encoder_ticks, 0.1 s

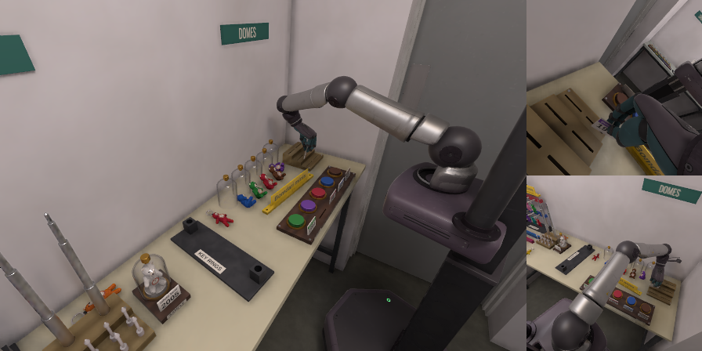R joints -8 75 -31 42 9 97 141, 623 -100 953, 1 0 -100, -89 -46 -1, 0, tips 15 42 123, 24 53 125, 7 53 125, -10 40 60, -21 40 54. Torso joints 778. Base. Camera -43 797 1499, 62 -57 -54, -68 -73 0
1962,2896,1695,2526,2146,3155,3657,0,15,42,123,24,53,125,7,53,125,-10,40,60,-21,40,54,778,0,0,2048

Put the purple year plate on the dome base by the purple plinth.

1907,2856,1691,2586,2092,3094,3558,0,24,88,90,17,28,111,3,28,107,-10,41,58,-21,40,53,778,0,0,2048
